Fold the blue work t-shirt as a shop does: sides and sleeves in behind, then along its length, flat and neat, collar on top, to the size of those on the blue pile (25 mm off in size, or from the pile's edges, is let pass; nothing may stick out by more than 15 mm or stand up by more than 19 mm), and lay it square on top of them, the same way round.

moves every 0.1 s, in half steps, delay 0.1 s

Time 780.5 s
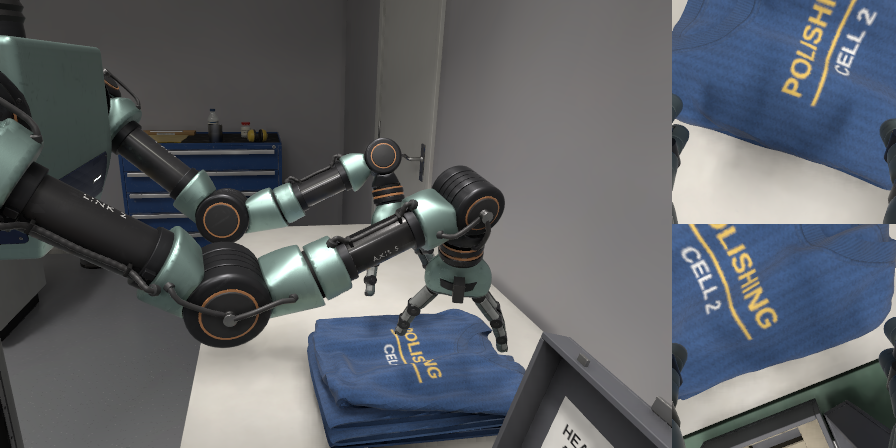C518 R544596414507596527597499478126t500424645i512574647m488574647e466565378 L532596462519593470413502450126t500575645i512426646m488426646e446569470

R497466491508532500500 L504466513496462501500
R497466491508532500500 L504466513497462503500
R499466493510530499500 L504466513499464501500
R499468493510528499500 L502466511494468500500
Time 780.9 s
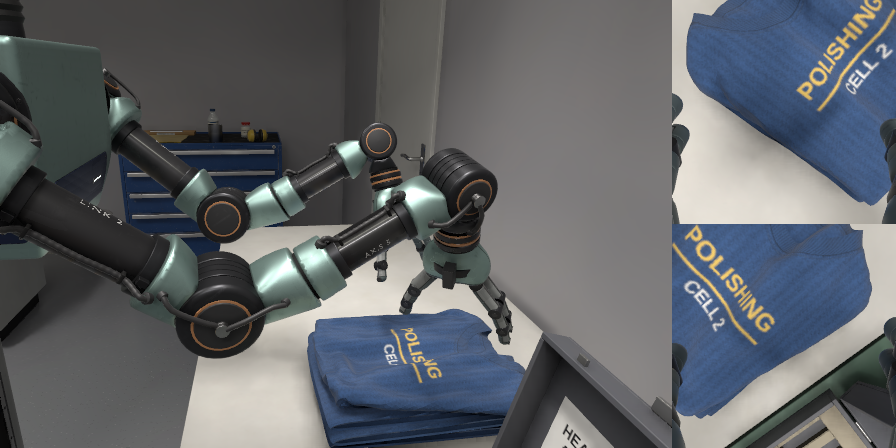C518 R544588412515594531589501454126t500424645i512574647m488574647e465567377 L534588465526593474432499427126t500575645i512426646m488426647e447568471

R499468493510526499500 L501468510490472498500
R500466492511526500500 L501468513492474497500
R500466492511526500500 L501468513490474495500
R502468493511524500500 L501468510489476497500
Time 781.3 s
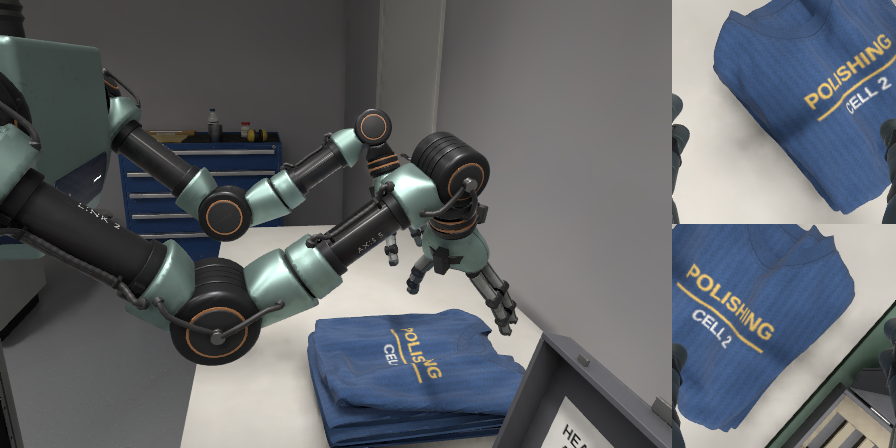C518 R545581410522591535577505437126t500424645i512574647m488574647e464568375 L535581468533591476450495414126t500575645i512426646m488426647e447568472

R502468493511526500500 L501468510489476497500
R503466494511526500500 L501466510490474495500
R503468494511524500500 L500468508490474495500
R504468493511526500500 L500468508489474497500
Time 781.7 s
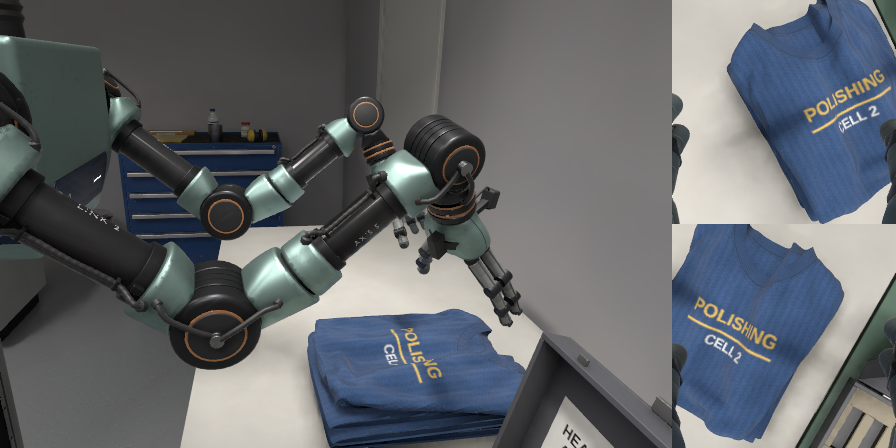C518 R546575409529588537564511424126t500424645i512574647m488574647e464568374 L536575470540588475467489406126t500575645i512426646m488426647e447568474

R504468493510526499500 L500468508489474497500
R504468493510526499500 L500468508490474495500
R506468495513526499500 L500468508490474495500
R506468495511524500500 L500468508490476495500
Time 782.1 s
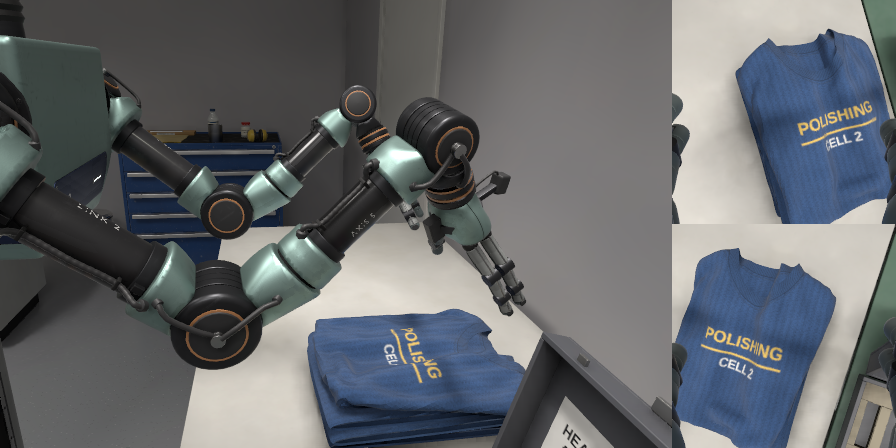C518 R547568408536585538548518414126t500424645i512574647m488574647e465568374 L537568472547585477486482403126t500575645i512426646m488426647e447568475

R506468495511526500500 L500468506490476495500
R504478496508518500500 L498478504492482497500
hold
R499496499
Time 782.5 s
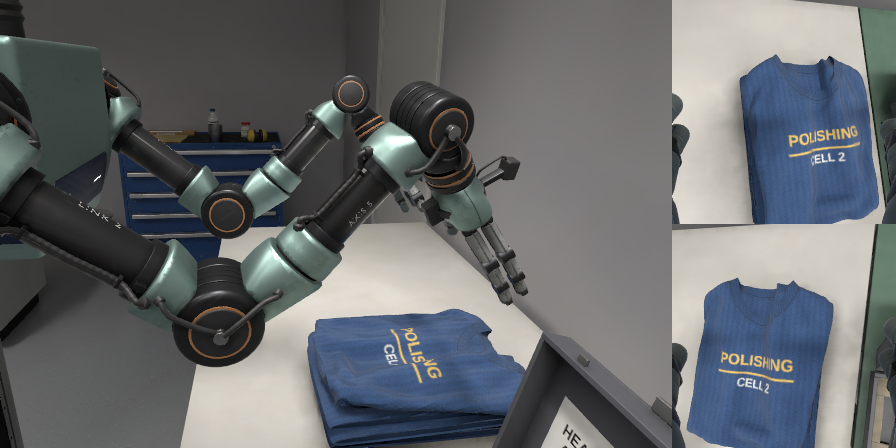C518 R549562407543582538532525409126t500424645i512574647m488574647e466567374 L537562473553582480502475403126t500575645i512426646m488426647e448567475

L499498499
hold
R496508501496492498500
R494524505490480498500
R494534508486472500500
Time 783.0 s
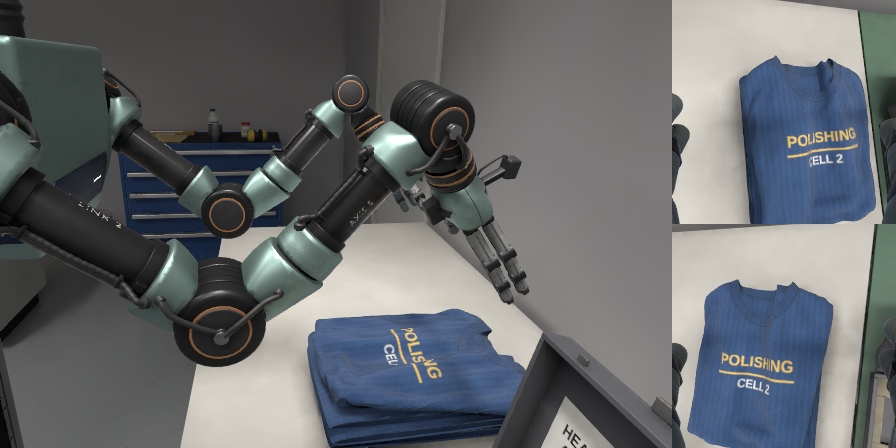C518 R549563407542582538534524409126t500424645i512574647m488574647e466567374 L537562474554582480502475403126t500575645i512426646m488426647e448567475

R494536508486470500500
R494534508486470500500
R494532508486470500500
R494532508486470500500
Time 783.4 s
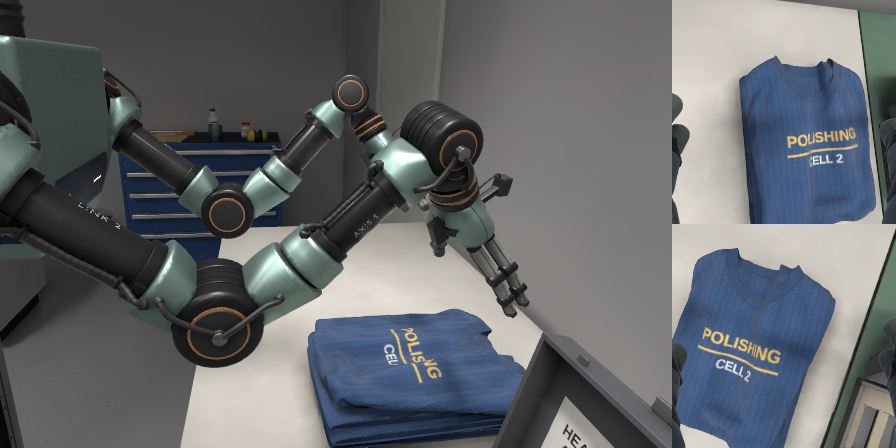C518 R548571409534586537554515417126t500424645i512574647m488574647e465567374 L537562474554582480502475403126t500575645i512426646m488426647e448567475

R494532511487470501500
R494532511487470501500
R494534511486470500500
R494534511486470500500
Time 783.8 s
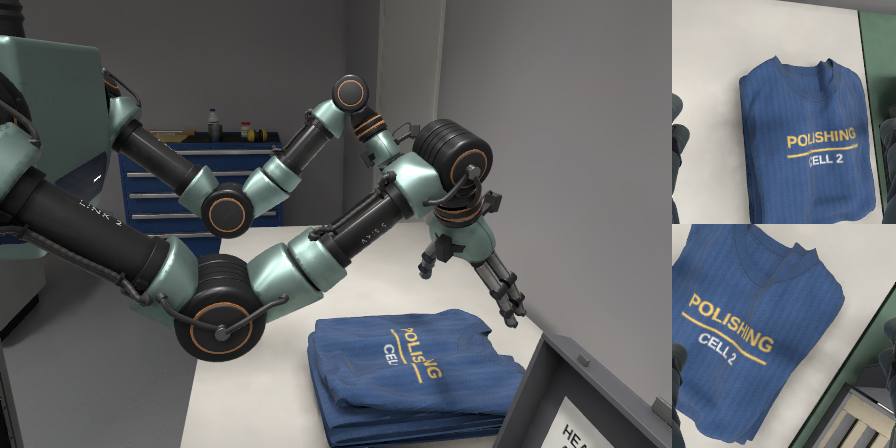C518 R547578411525590535571507430126t500424645i512574647m488574647e465566376 L537562474554582480502475403126t500575645i512426646m488426647e448567475

R494530511486472500500
R494532511487470498500
R493534512493468498500
R494534514494468500500
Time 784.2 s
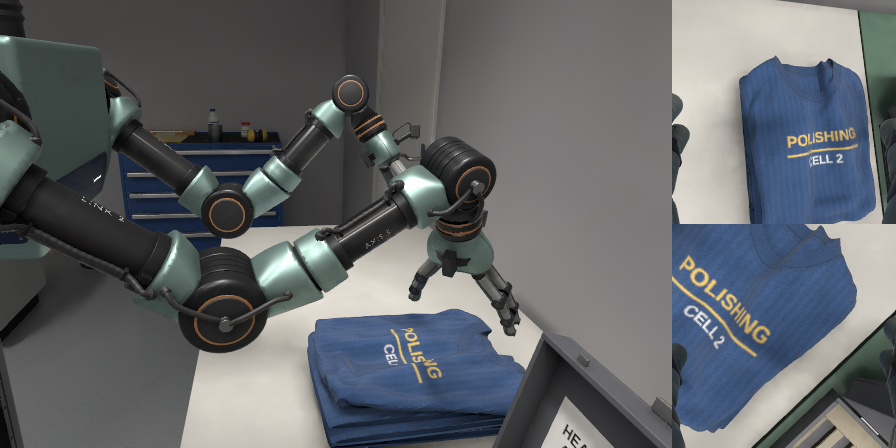C518 R546586413518593531585500448126t500424645i512574647m488574647e465565378 L537562474554582480502475403126t500575645i512426646m488426647e448567475

R494534514494468500500
R492536518496468498500
R492534518496470498500
R492534518496468498500
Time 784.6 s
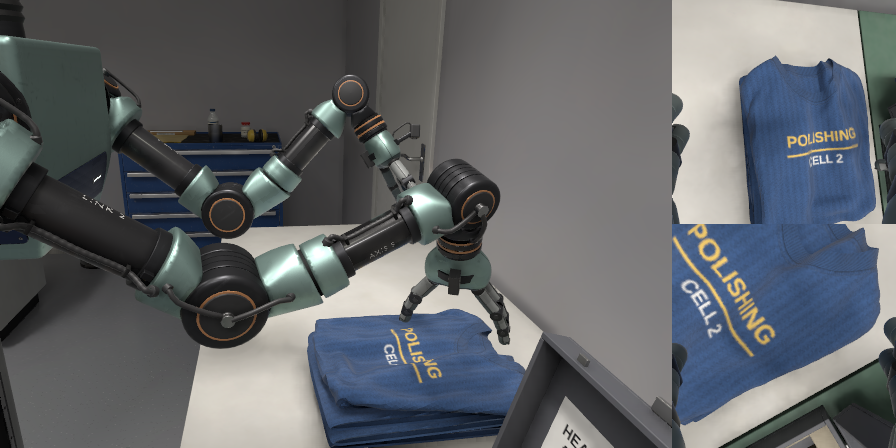C518 R545595417511595531596499471126t500424645i512574647m488574647e466565379 L537562473554582480502475403126t500575645i512426646m488426647e448567475

R492532518496468498500
R492532518496468498500
R491532517494468500500
R494530514494470500500
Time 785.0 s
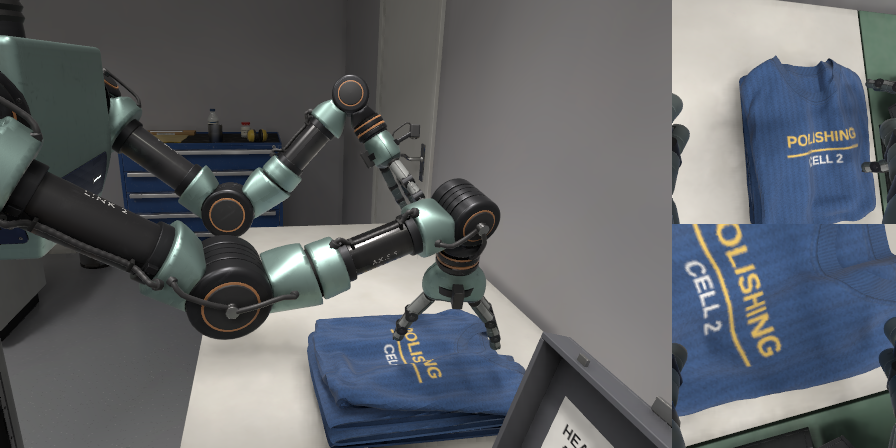C518 R544603421504596529600497495126t500424645i512574647m488574647e467562381 L537562474554582480502475403126t500575645i512426646m488426647e448567475

R495528513496468498500
R494526508496468498500
R496524504494468497500
R497522503496478498500
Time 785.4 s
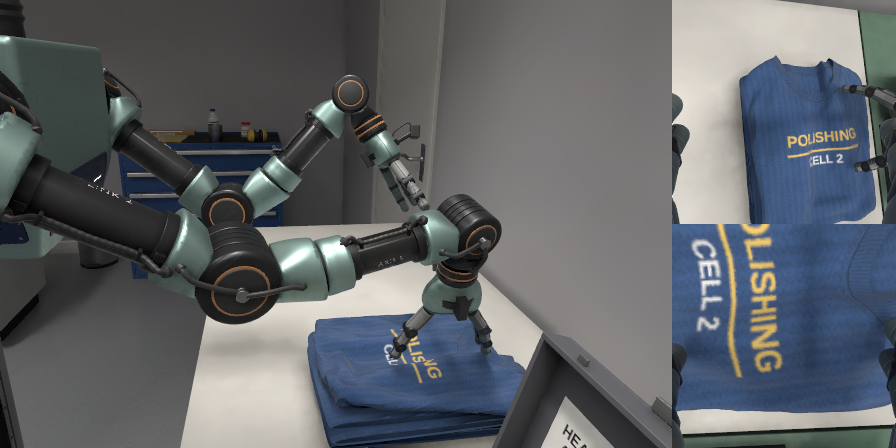C518 R543610424497597525598497520126t500424645i512574647m488574647e469558383 L537562474554582480502475403126t500575645i512426646m488426647e448567475

R497520500
R496520498
R497518497
R497516497
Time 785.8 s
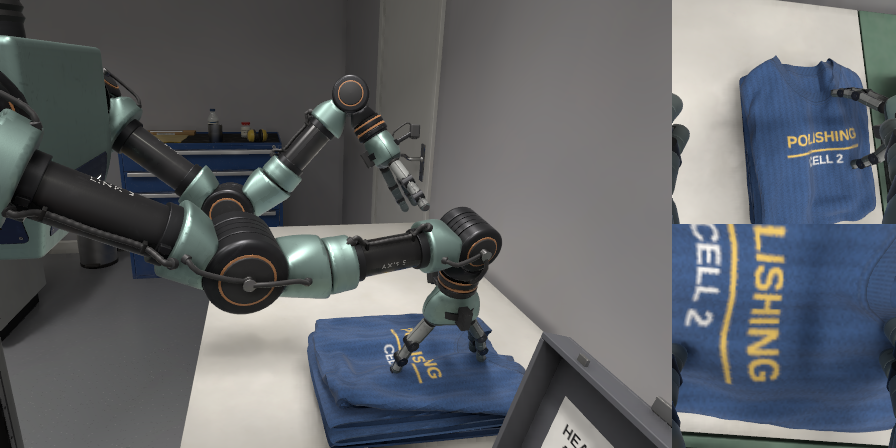C518 R543615424495597523596497530126t500424645i512574647m488574647e470556383 L537562474554582480502475403126t500575645i512426646m488426647e448567475

R496514498
R496514498t500501500
R496514498
R497510497
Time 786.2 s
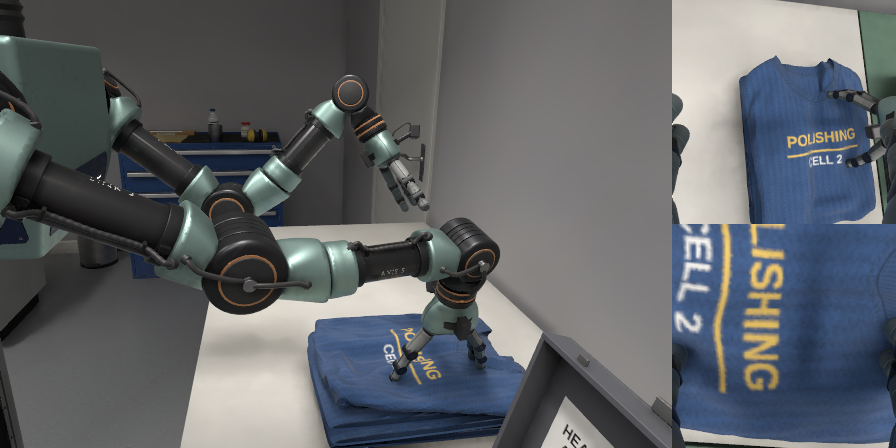C518 R543619424496597523596497529126t500425645i512574647m488574647e471556383 L537562474554582480502475403126t500575645i512426646m488426647e448567475

R497506497t500501501
R497504497500500500500
hold
hold
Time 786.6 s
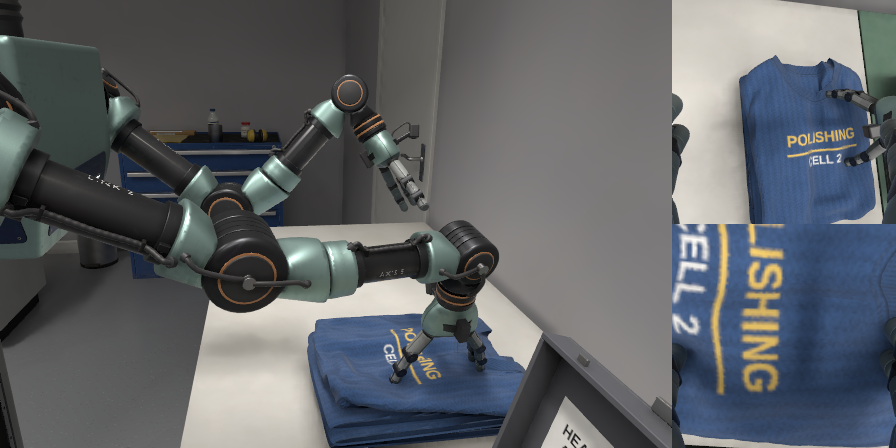C518 R543619425496597524596497529126t500424645i512574647m488574646e471555383 L537562474554582479502475403126t500575645i512426646m488426647e448567475

hold
hold
R496490498t500502501
R496478498i500501499
R496474498
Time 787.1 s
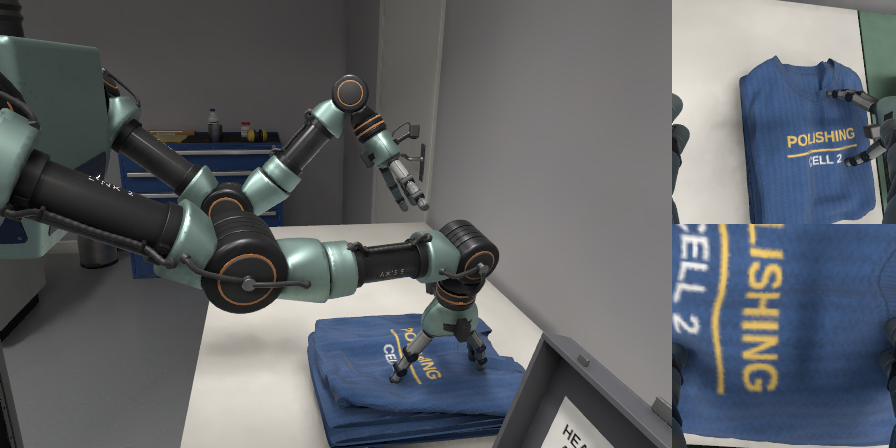C518 R543618425496597524596497529126t500425646i512574647m488574647e471556383 L537562474554582480502475403126t500575645i512426646m488426647e448567475

R496472498
R496476498t500499499i500500501
R493482498
R485488495503496500500i500499500
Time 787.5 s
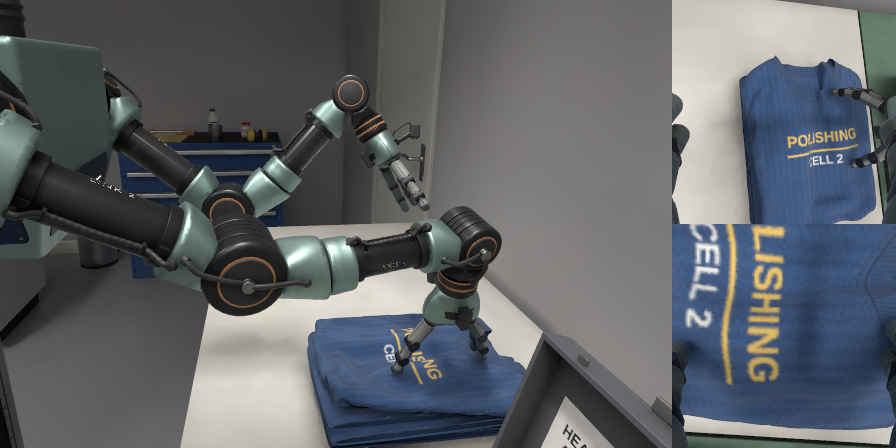C518 R543614424496597523596497529126t500426646i512575646m488574647e470556383 L537562474554582480502475403126t500575645i512426646m488426647e448567475

R472496491506494500500i500499500
R457498483507494502500
R441496478507492502500
R436496478507492502500
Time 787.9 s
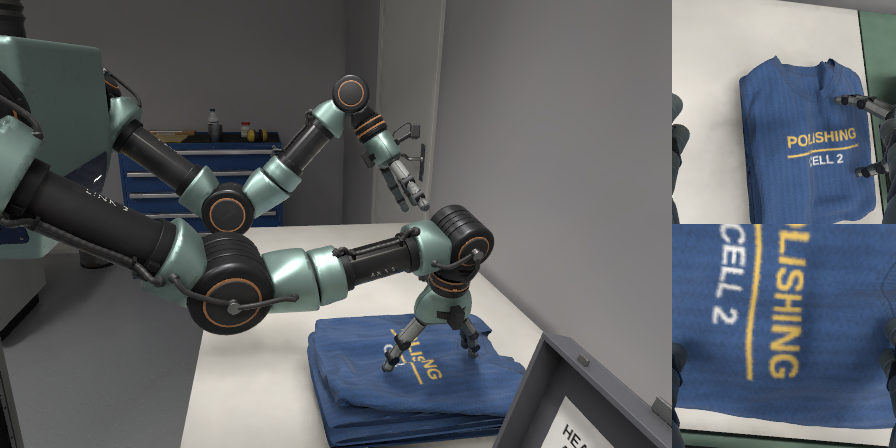C518 R538612423495596527595496532126t500425645i512574647m488574647e465564382 L537562474553582479502474403126t500575645i512426646m488426647e448567475

R437498480507494502500
R450498484506494503500
R465500489506492503500
R483502494
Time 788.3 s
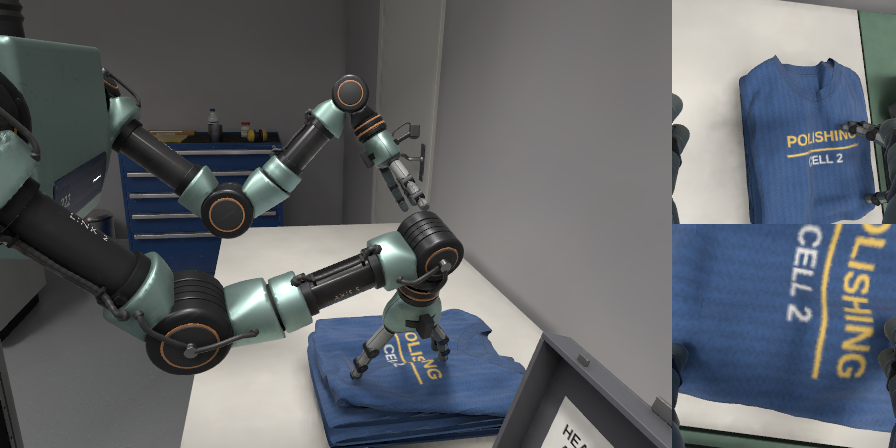C518 R525612418493595531593495537126t500425645i512574647m488574647e454575380 L537562473554582479502474403126t500575645i512426646m488426647e448567475

R494504497
R499506499
R499512499
R499516499
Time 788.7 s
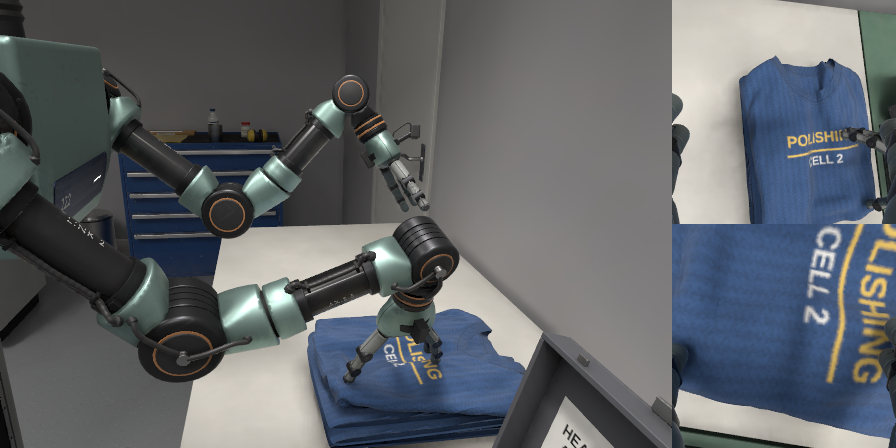C518 R523614418491594532592495539126t500425645i512574647m488574647e453577379 L537562474554582480502475403126t500575645i512426646m488426647e448567475

R499518499
R497520500
R497520500
R496514498
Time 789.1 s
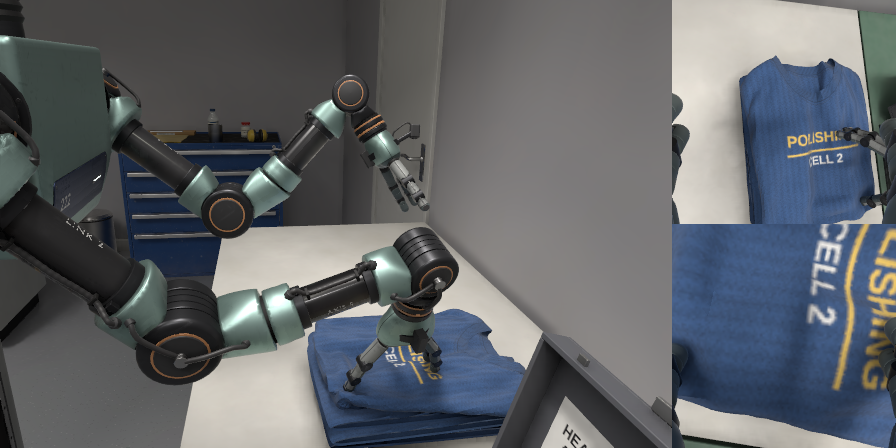C518 R523617418491594532592495539126t500425645i512574647m488574647e452577379 L537562474554582480502475403126t500575645i512426646m488426647e448567475

hold
hold
Rt500501501
R499500499
R499492499
